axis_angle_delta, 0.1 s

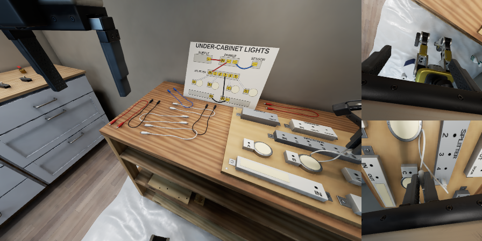R 405 -456 112, 0 -22 -97, 100 -3 0, 11. L 285 188 314, 0 0 -100, 0 -100 0, 110. Base. Head 8 41. Camera 123 12 399, 75 11 -66, 15 -99 0

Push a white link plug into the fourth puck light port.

right position: -2.8 -6.0 0.3; rotation: -0.96 0.01 0.27 9.5; gripper: 0.0
left position: 0.0 0.0 0.0
base: 0.0 0.0 0.0
